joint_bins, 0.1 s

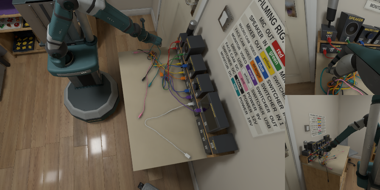R joints -90 24 110 0 41, 23 607 103, -39 25 -89, 52 86 1, 0, tips 15 39 124, 16 56 126, 6 44 73. Torso joints 506. Base. Camera 737 352 996, -37 10 -92, 17 98 4

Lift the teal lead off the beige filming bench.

128 133 123 131 118 0 128 128 128 128 128 128 128 128 128 128 128 128 128
